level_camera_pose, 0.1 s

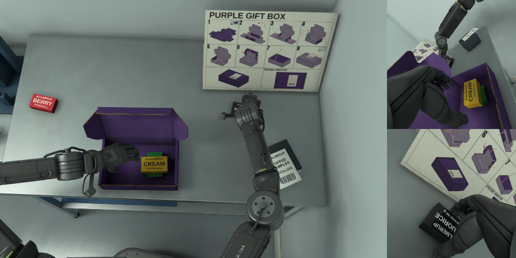R 184 1287 540, 0 100 0, 25 0 97, 71, tips 13 -3 104, 18 81 105, 4 81 105, -10 82 102, -23 81 89. L -196 1147 309, 16 98 8, -88 18 -45, 59, tips 13 -4 105, 18 -75 106, 3 -75 105, -10 -75 102, -23 -77 91. Base. Camera 2160, 0 94 34, 100 -1 0
R546822385500600500525500597071t500500500i500500500m500500500r500500500l500500500 L451787327516598508412518455059t500500500i500500500m500500500r500500500l500500500 B500500500

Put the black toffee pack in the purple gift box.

R546823385500600500525500597071r500499500l500501499 Lt499500500i500501500
